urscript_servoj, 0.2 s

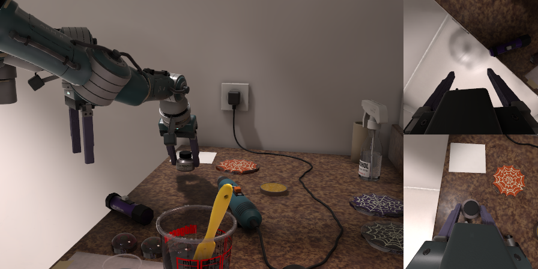R joints 56 5 -62 47 56 -53 -11, 495 -6 44, 35 35 -87, 71 -71 0, 46. L joints 66 8 -85 107 68 -98 96, 241 -15 106, 0 0 -100, 0 -100 0, 80. Torso joints 699. Camera 0 -880 359, 51 82 -24, 85 -53 0
servoj([0.9823, 0.0952, -1.0869, 0.8260, 0.9728, -0.9293, -0.1966]) # right
rq_move(110) # right
servoj([1.1515, 0.1418, -1.4798, 1.8687, 1.1801, -1.7134, 1.6795]) # left
rq_move(0) # left
set_torso([0.699])

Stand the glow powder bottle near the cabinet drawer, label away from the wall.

servoj([0.9782, 0.0824, -1.0854, 0.7951, 0.9762, -0.9137, -0.2122]) # right
rq_move(141) # right
